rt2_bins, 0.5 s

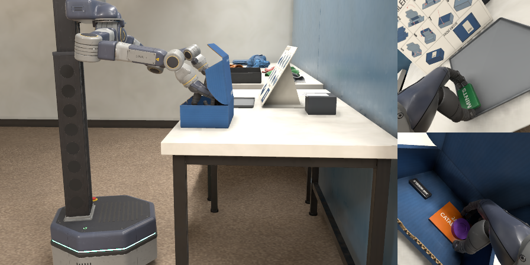R 434 -537 810, 0 0 -100, 100 -2 0, 62, tips 15 8 124, 24 85 126, 6 85 125, -10 41 66, -21 39 59. L 570 71 814, 0 0 -100, -97 26 0, 55, tips 15 -7 124, 24 -76 125, 6 -77 125, -10 -43 56, -22 -41 51. Base. Camera 199 -2081 1090, 13 97 -21, 99 -14 -1

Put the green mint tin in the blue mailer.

0 128 128 128 128 128 128 90 128 128 128 128 128 128 128 128 128 128 128 128 128 128 128 136 116 128 128 128 128 149 128 128 128 128 128 128 128 128 128 128 128 128 128 128 128 128 128 128
